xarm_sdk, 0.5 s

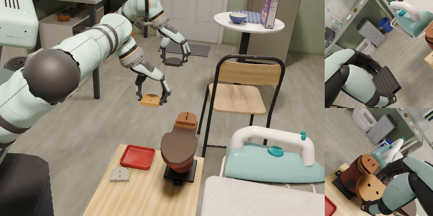R 533 54 242, -1 0 -100, 99 -16 -1, 45, tips 13 10 104, 17 68 105, 3 68 105. L 604 239 277, 0 0 -100, -97 24 0, 43, tips 12 -11 104, 17 -66 105, 3 -66 105. Base. Camera 510 -736 673, 6 86 -50, 100 -4 5
right.set_servo_cartesian([532.7, 54.3, 241.5, -179.3, 0.2, 80.6])
right.set_gripper_position(476)
right.move_thumb(13.0, 10.3, 104.5)
right.move_index(17.4, 67.8, 105.3)
right.move_middle(3.2, 68.3, 105.1)
left.set_servo_cartesian([603.6, 239.0, 277.2, -179.8, 0.0, -103.9])
left.set_gripper_position(452)
left.move_thumb(12.3, -10.7, 104.4)
left.move_index(17.5, -65.9, 105.3)
left.move_middle(3.2, -66.4, 105.0)
base.move(0.0, 0.0, 0.0)

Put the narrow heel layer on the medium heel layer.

right.set_servo_cartesian([630.2, 56.8, 230.9, -179.8, 0.1, 76.4])
right.set_gripper_position(320)
right.move_thumb(13.9, 25.6, 102.6)
right.move_index(17.4, 57.8, 104.2)
right.move_middle(3.3, 63.5, 104.2)
left.set_servo_cartesian([604.1, 239.0, 277.0, -179.8, 0.0, -103.9])
left.set_gripper_position(294)
left.move_thumb(13.7, -28.9, 101.4)
left.move_index(17.0, -55.7, 104.2)
left.move_middle(3.5, -59.1, 103.5)
base.move(0.1, 0.1, 0.0)
